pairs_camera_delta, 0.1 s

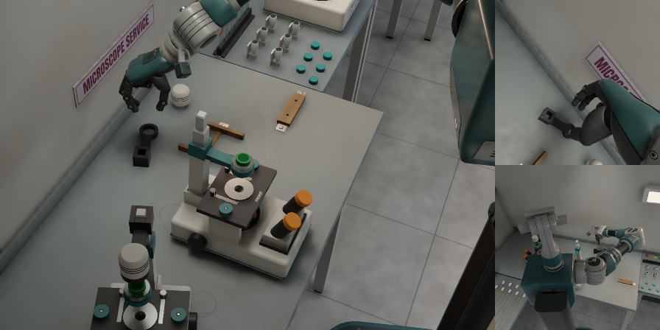R -209 -126 1510, -4 68 73, -100 -5 -1, 35, tips 15 22 124, 24 72 125, 6 72 125, -10 40 66, -21 39 59. Base. Camera 1186, 5 -68 -73

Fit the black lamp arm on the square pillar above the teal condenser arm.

position x=-14 y=+25 z=+43 rotation rx=-0.1 ry=+1.3 rz=+1.4 grip=+1 thumb thumb_x=+0 thumb_y=+0 thumb_z=+0 ring ring_x=+0 ring_y=+0 ring_z=+0 little little_x=+1 little_y=+0 little_z=-1 | base forward=+0 left=+0 turn_left=+0.0
